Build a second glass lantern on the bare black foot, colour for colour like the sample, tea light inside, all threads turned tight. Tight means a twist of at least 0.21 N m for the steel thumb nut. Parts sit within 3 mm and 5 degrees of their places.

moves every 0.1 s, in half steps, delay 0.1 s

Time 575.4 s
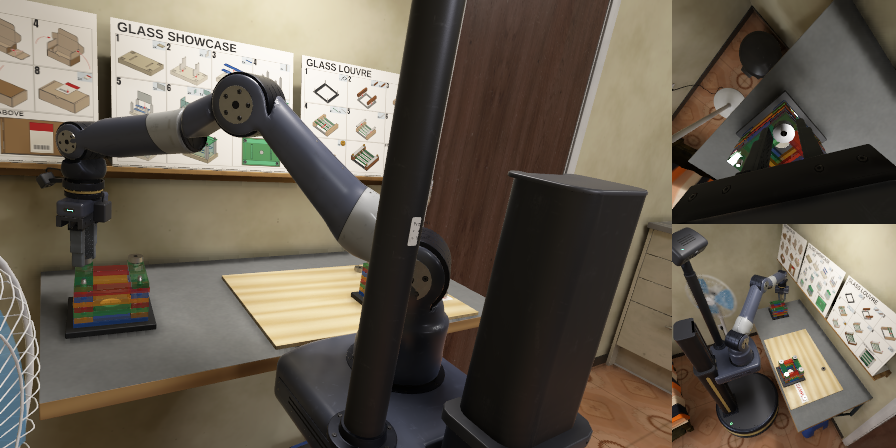C515 R387588456500600500488500599036e465502435

R503498500501406501500
R501498499501394501500
R501496499500390500500
R503498500501390499500
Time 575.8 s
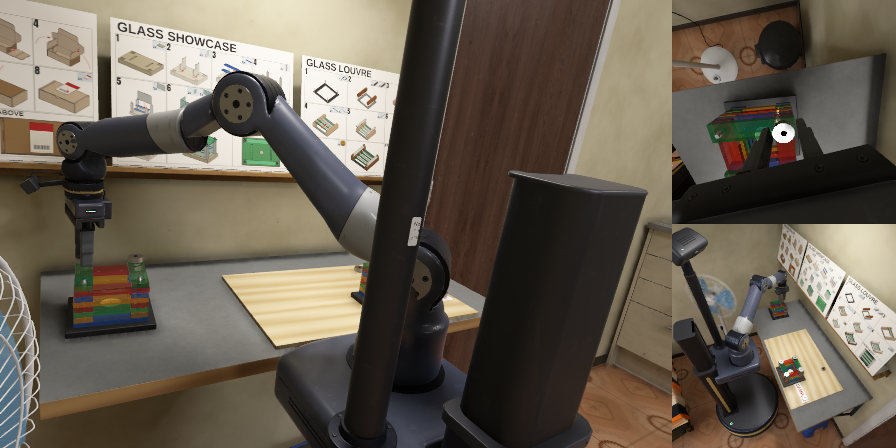C515 R387588456500600500422500563036e465502435

R503498500500390500500
R503498500500392500500
R503498500500392500500
R503498500500390500500
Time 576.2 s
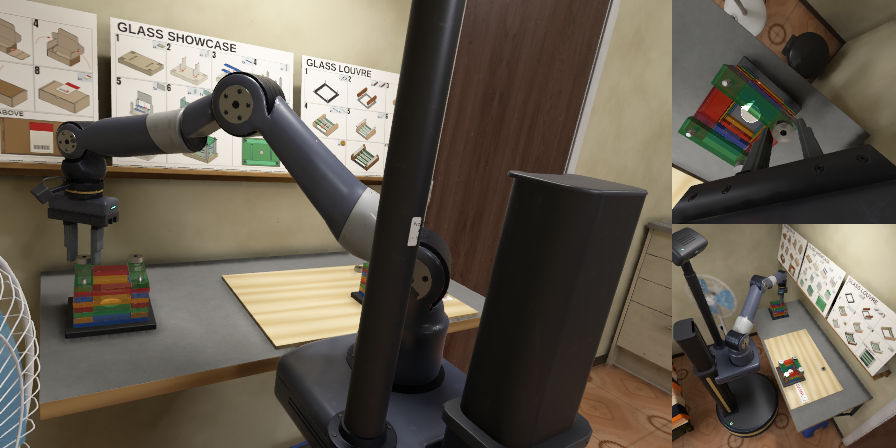C515 R387588456500600500401500485036e465502435

R503498500501392501500
R503498500501392501500
R501496499501392499500
R501498499501390499500
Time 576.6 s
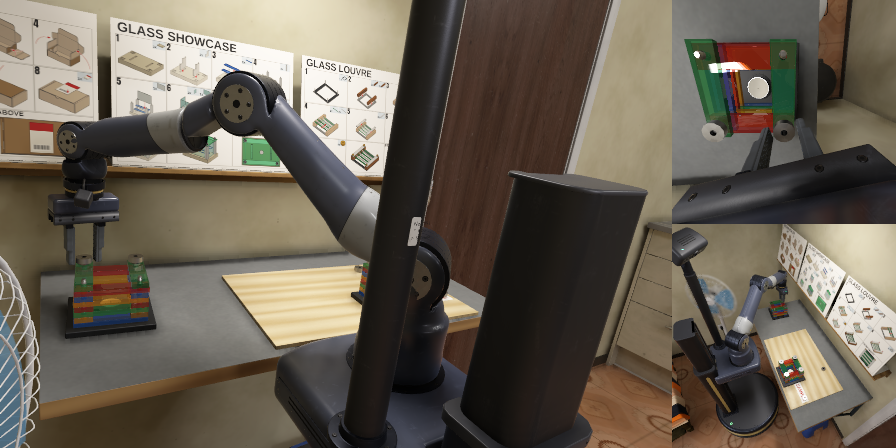C515 R387588456500600500444500417036e465502435

R503498500500390500500
R503498500500390500500
R503498500501392501500
R503498500501390501500
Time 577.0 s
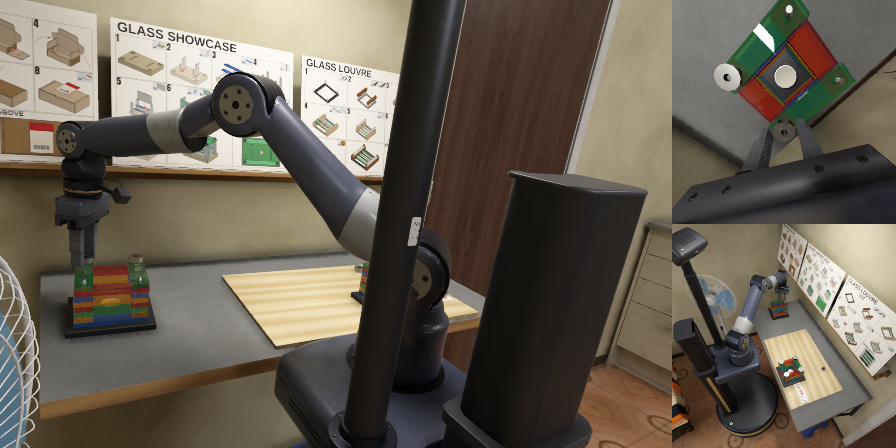C515 R387588456500600500524500403036e465502435

R503496500501392499500
R503498500501392499500
R501498499500392500500
R503498500501390501500
